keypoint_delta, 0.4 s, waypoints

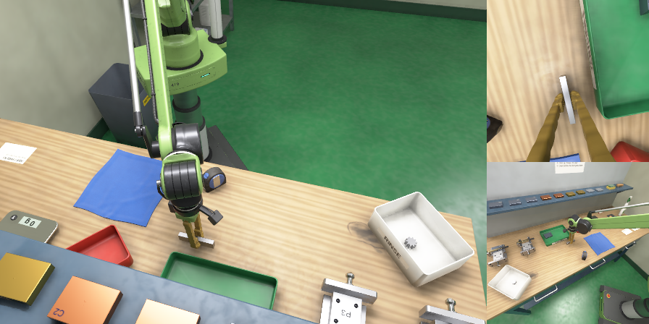R -142 814 444, -1 100 0, -28 0 -96, 11. Camera 837, -2 75 66, 100 2 0

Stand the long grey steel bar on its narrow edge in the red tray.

R491443498497500491504500511
